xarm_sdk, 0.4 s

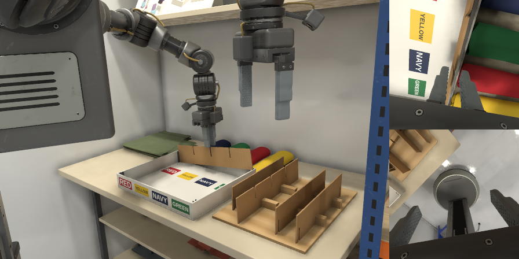R 382 -62 1151, 0 0 -100, 0 -100 0, 110. L 488 502 913, 2 -5 -100, 88 48 0, 19. Base. Camera 114 -545 1259, 28 92 -26, 95 -31 -6
right.set_servo_cartesian([382.4, -61.9, 1151.0, -180.0, 0.0, 0.0])
right.set_gripper_position(850)
left.set_servo_cartesian([487.8, 502.1, 912.7, -179.9, 3.1, 118.8])
left.set_gripper_position(147)
base.move(0.0, 0.0, 0.0)

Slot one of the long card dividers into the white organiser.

right.set_servo_cartesian([381.8, -61.3, 1151.3, -180.0, 0.0, 0.0])
left.set_servo_cartesian([486.3, 505.2, 913.2, -180.2, 7.7, 118.7])
left.set_gripper_position(170)
